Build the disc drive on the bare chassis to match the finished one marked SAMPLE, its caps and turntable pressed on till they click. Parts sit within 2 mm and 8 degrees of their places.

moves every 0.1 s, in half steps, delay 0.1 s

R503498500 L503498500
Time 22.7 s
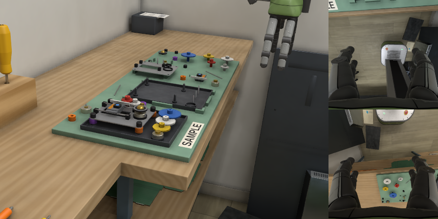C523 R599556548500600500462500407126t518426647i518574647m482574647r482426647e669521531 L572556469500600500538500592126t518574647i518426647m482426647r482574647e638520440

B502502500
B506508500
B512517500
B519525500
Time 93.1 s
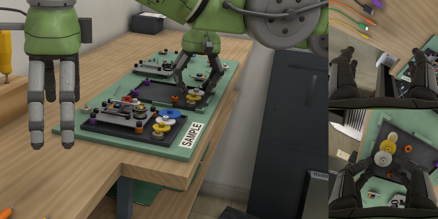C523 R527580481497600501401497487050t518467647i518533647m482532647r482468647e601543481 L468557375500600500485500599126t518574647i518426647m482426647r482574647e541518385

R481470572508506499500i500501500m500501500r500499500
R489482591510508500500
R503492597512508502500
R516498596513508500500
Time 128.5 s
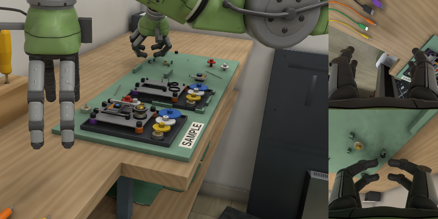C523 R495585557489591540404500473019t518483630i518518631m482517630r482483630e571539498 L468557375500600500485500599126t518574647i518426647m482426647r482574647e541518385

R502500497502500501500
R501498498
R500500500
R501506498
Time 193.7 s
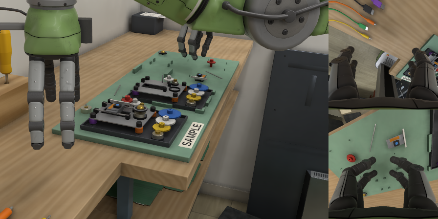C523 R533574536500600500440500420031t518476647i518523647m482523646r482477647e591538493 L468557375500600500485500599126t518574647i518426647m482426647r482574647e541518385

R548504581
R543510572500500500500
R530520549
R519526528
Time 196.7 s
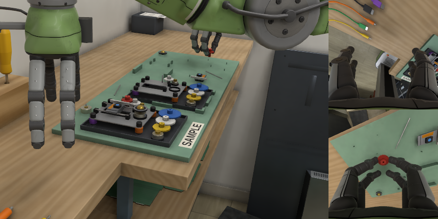C523 R537574545499600500443500418019t518483646i518518646m482514645r482487645e590537495 L468557375500600500485500599126t518574647i518426647m482426647r482574647e541518385

R448494418500490500500
R448498418499490502500
R448498418499490502500
R448500418499490502500
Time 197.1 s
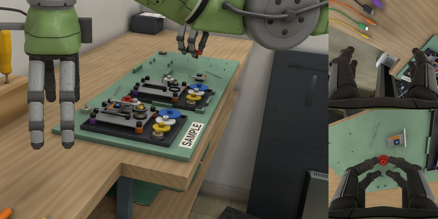C523 R525573527500600501450501414019t518483646i518518646m482514645r482487645e587537491 L468557375500600500485500599126t518574647i518426647m482426647r482574647e541518385

R448498418497490500500
R449498419497490500500
R448498421499490502500
R453498424499490502500
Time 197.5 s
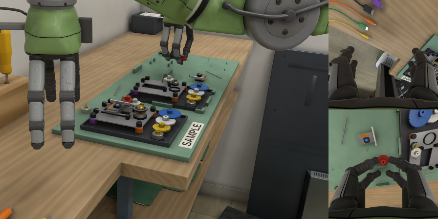C523 R513573509500600500456501410019t518483646i518518646m482514645r482487645e581537488 L468557375500600500485500599126t518574647i518426647m482426647r482574647e541518385

R460498435499492502500
R468498450499494502500
R477502464499496502500
R488504480
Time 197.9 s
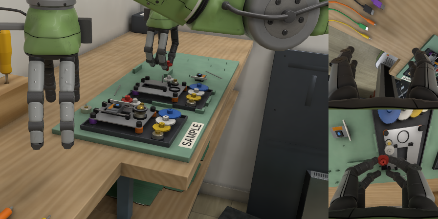C523 R504573496500600501461501408019t518483646i518518646m482514645r482487645e575537485 L468557375500600500485500599126t518574647i518426647m482426647r482574647e541518385

R498500493
hold
hold
hold
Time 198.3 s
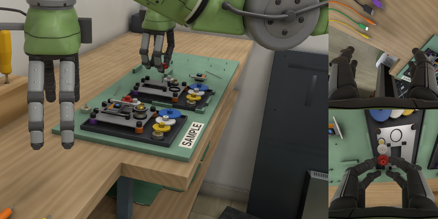C523 R502573494500600500462500408019t518483646i518518646m482514645r482487645e574537485 L468557375500600500485500599126t518574647i518426647m482426647r482574647e541518385

hold
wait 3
R503502502499498502500
R503504502498498503500
R504504501
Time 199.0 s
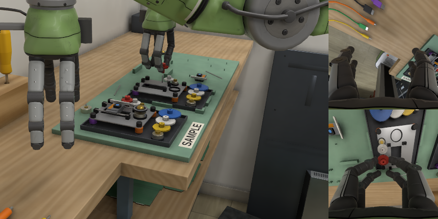C523 R502574494499600500463499407019t518483646i518518646m482514645r482487645e575538485 L468557375500600500485500599126t518574647i518426647m482426647r482574647e541518385

R503504500e500498503
R503506500e500496503
R503506500
hold
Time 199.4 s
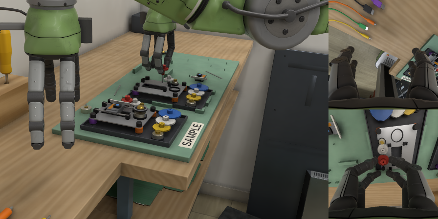C523 R503575494499600499463499407019t518483646i518518646m482514645r482487645e576538485 L468557375500600500485500599126t518574647i518426647m482426647r482574647e541518385

hold
R502498501
hold
R502500501
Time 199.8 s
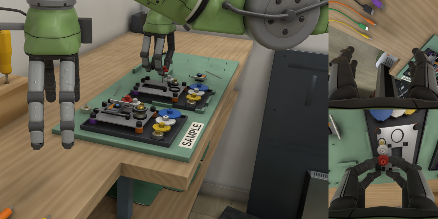C523 R503575494499600499463499407019t518483646i518518646m482514645r482487645e576538485 L468557375500600500485500599126t518574647i518426647m482426647r482574647e541518385

R503506500
R503512500
R502514501
R502516501
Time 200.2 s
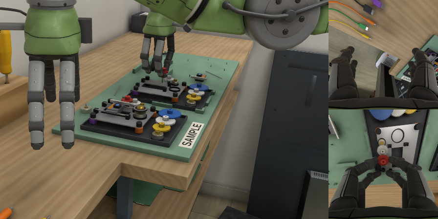C523 R503577494499600499463499407019t518483646i518518646m482514645r482487645e576540485 L468557375500600500485500599126t518574647i518426647m482426647r482574647e541518385

R502512501
R503508500t500502500i500496499
Rt500501500i500499500
Rt500499500i500501500m500501500r500499500
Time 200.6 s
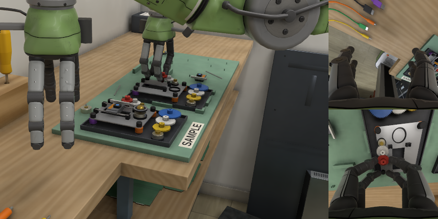C523 R502580494499600499463499407020t518483647i518518646m482514645r482487645e576541485 L468557375500600500485500599126t518574647i518426647m482426647r482574647e541518385

Ri500501500m500502500r500498500
Rt500498500i500502500m500503500r500497500
Rt500497500i500503500m500503500r500497500
Rm500503500r500497500
